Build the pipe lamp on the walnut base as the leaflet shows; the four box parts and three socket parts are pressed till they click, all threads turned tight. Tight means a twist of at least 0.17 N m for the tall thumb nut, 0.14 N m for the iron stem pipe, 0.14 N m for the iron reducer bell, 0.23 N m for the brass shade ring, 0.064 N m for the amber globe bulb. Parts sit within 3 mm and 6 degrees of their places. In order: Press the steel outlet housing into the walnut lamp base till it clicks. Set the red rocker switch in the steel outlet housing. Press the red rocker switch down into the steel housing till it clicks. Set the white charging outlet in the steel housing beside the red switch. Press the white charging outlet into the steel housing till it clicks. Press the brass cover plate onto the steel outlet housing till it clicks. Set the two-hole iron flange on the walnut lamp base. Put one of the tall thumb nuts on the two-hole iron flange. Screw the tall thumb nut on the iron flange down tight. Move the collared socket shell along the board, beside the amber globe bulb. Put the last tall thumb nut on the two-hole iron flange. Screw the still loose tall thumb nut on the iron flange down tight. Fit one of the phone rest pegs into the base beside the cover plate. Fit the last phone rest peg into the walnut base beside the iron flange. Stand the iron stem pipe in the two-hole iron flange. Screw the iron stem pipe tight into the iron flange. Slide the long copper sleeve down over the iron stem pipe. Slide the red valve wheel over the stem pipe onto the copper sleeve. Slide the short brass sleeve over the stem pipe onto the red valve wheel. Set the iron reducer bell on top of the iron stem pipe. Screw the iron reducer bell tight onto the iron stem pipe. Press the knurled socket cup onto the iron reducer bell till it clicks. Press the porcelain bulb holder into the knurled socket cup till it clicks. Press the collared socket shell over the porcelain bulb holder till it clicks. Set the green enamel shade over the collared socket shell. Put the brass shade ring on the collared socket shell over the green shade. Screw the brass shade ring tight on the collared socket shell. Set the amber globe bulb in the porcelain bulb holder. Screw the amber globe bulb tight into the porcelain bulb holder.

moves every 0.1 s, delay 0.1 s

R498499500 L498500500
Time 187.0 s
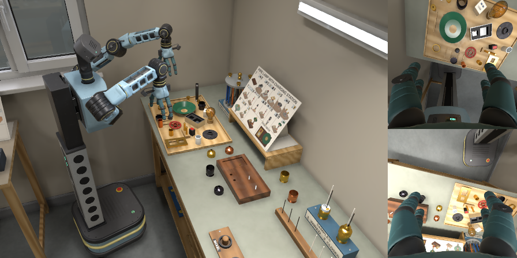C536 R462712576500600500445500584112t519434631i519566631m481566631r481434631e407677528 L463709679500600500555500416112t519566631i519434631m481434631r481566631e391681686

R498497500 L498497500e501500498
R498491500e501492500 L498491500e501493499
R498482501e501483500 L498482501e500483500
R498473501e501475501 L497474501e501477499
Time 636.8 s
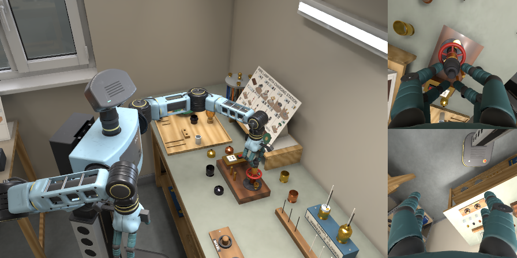C536 R462687380500600500519500598112t519434631i519566631m481566631r481434631e388653382 L568748526500600499445500416031t518523630i519476631m481485628r481513628e506695571

L497499489500426500500
L500499489499426500500t500500501
L502499489499427500500
L504499490500427500500
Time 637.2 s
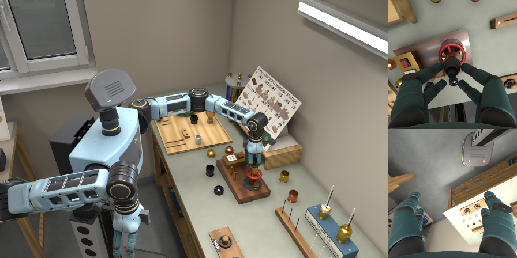C536 R462687380500600500519500598112t519434631i519566631m481566631r481434631e388653382 L567748522501600499527499404031t518523630i519476631m481480630r481519629e506695569

L506499491500427501500
L508500494500426501500
L509500495500426500500
L510500498500426500500
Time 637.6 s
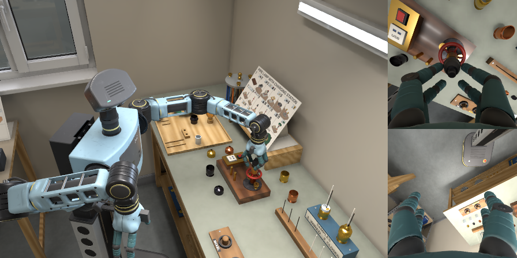C536 R462687380500600500519500598112t519434631i519566631m481566631r481434631e388653382 L570748519500600500590500455030t518523631i519476631m481480630r481519629e508695565

L510499500500427500500m500498501r500502501
L510499503500427500500r500503501
L510499505500427500500
L509499507500427500500
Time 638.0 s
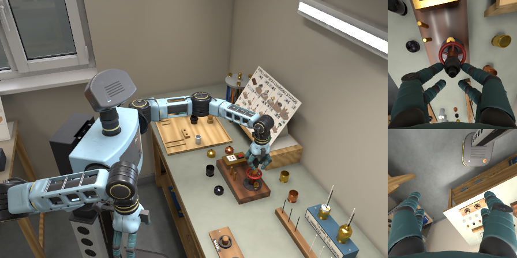C536 R462687380500600500519500598112t519434631i519566631m481566631r481434631e388653382 L573748519500600500596500527030t518523631i519477631m481479630r481520630e509695562

L507499509500427500500m500499500
L505499511500427500500m500498500r500501500
L502500512501427500500
L500500512501426500500t501500500m500499500e498496505
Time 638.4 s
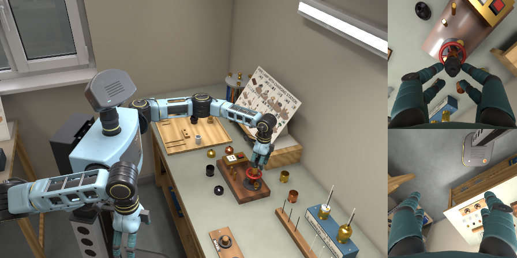C536 R462687380500600500519500598112t519434631i519566631m481566631r481434631e388653382 L576747521500600499544501590030t518523631i519477631m481478631r481522630e510696560

L498499512500428500500e498496507
L497499510500439500500e497499507
L496499508500453500500r500501501e499500506
L497500505500471500500
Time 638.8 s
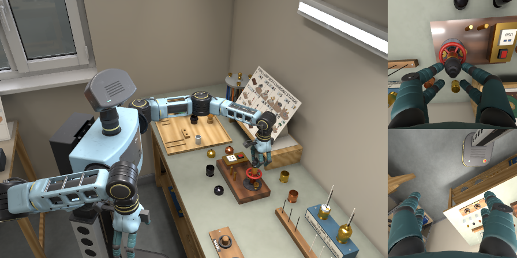C536 R462687380500600500519500598112t519434631i519566631m481566631r481434631e388653382 L576747526500600500459500591031t519524631i519477631m481477631r481522630e509695563

hold
Lm500499500
hold
hold
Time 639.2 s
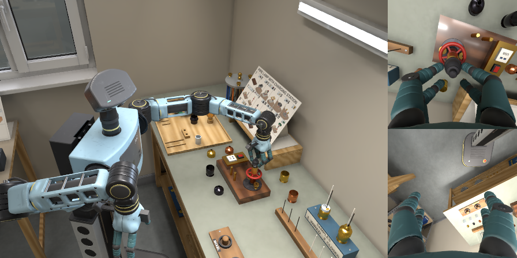C536 R462687380500600500519500598112t519434631i519566631m481566631r481434631e388653382 L576748526500600500443500582031t519524631i519477631m481477631r481523631e509695564

L499499500500506500500t500495500i500504500m500504500r500495500
L500499499500513500500
L501499497500527500500t500498500r500494500
L501499494500540500500t500501500i500499501m500504501r500496500
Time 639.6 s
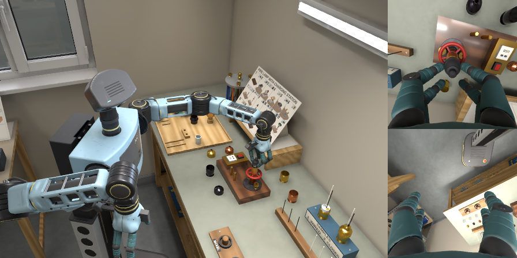C536 R462687380500600500519500598112t519434631i519566631m481566631r481434631e388653382 L576747526500600500450500587027t519521632i519478631m481479631r481520631e509695564

L501500492500554500500t500498500i500501500m500502501r500499500
L500500490500563500500t500492498i500509497m500507498r500492497
L498500490500569500500t499486495i500519493m500515493r500484493
L495500489500572500500t499483493i500525490m500520490r500479490
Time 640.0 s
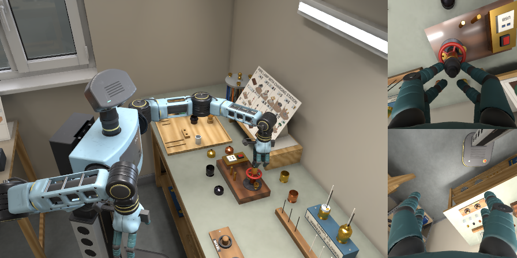C536 R462687380500600500519500598112t519434631i519566631m481566631r481434631e388653382 L576748523500600500519500598026t519521631i519479631m481487629r481512629e509695561

L493499490500573500500i500524491m500515493
L491499491500573500500r500491496
L489499493500573500500m500508497
L488499495499573500500
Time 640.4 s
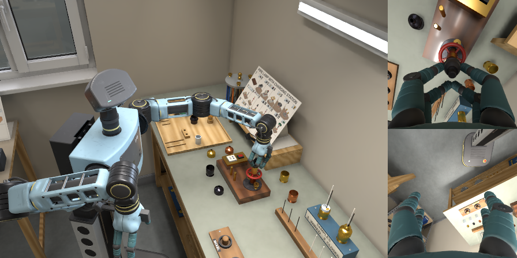C536 R462687380500600500519500598112t519434631i519566631m481566631r481434631e388653382 L574748520500600500585500552025t518520631i519479631m481493626r481505626e509695561

L487499497499573500500
L487499500500572500500
L487499502500572500500
L488499505500573500500
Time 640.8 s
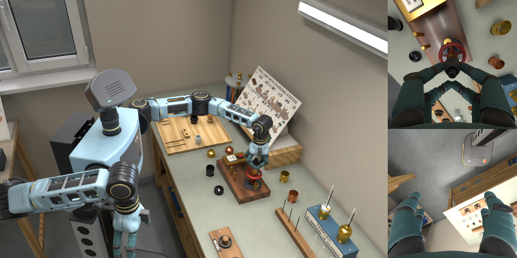C536 R462687380500600500519500598112t519434631i519566631m481566631r481434631e388653382 L571748519500600500598500482025t518520631i519479631m481493627r481505626e509695564

L489499507500573500500
L490499509500573500500
L492499510500573500500
L495499511500573500500
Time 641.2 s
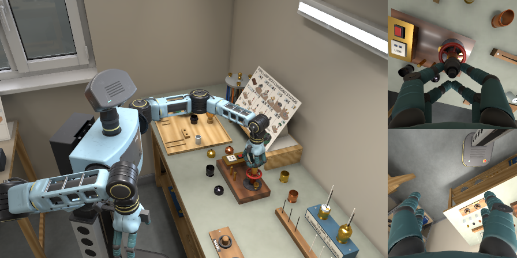C536 R462687380500600500520500598112t519434631i519566631m481566631r481434631e388653382 L567748522500600500544500410025t518520631i519479631m481493627r481505626e507695569

L497499512500573500500
L499499512500573500500
L502499512500573500500
L504499511500573500500
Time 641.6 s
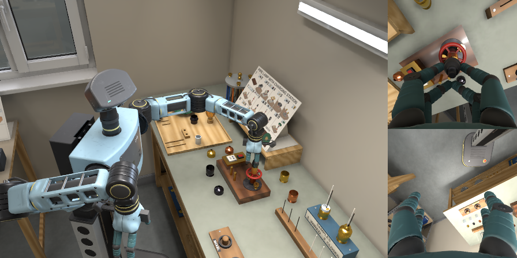C536 R462687380500600500519500598112t519434631i519566631m481566631r481434631e388653382 L567748525500600500473500404025t518520631i519479631m481493627r481505626e506696571

L506499510500573500500e502496498
L508499508500572500500t500485495i499523490m500508496
L509499506500572500500
L510499504500571500500i499523490
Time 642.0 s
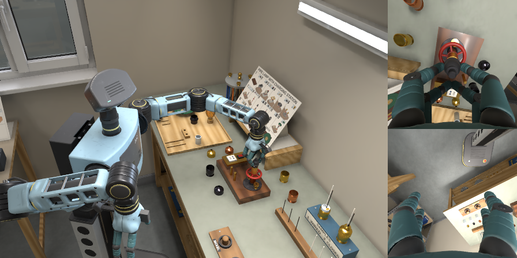C536 R462687380500600500519500598112t519434631i519566631m481566631r481434631e388653382 L569748528500600500411500455025t518520631i519479631m481493627r481505626e506695571

L509499502500561500500i499523491
L507499500500548500500i499523491
L504499500500529500500i499523491
Li498523491
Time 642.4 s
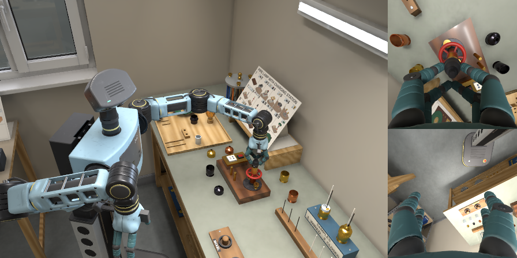C536 R462687380500600500519500598112t519434631i519566631m481566631r481434631e388653382 L573748528500600500403500524025t518520631i519479631m481493627r481505626e507695568

Li498523491
Li498523491
Li498523491
Li498523491
L499499501500499500500t500492498i499512496m500504498r500496498
L498499501500495500500t500499500i500499500m500501500r500501500
